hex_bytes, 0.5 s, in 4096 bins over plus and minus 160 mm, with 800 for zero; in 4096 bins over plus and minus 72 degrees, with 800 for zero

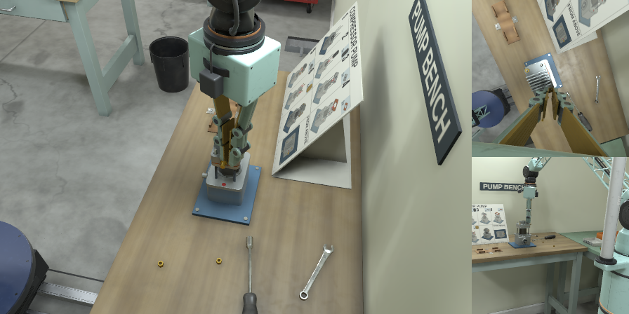R 4 537 510, 0 100 0, 76 0 -65, 9. Base. Camera 725, 2 74 68, 100 -2 0

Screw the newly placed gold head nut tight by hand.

82785A803804804343EAC800800800
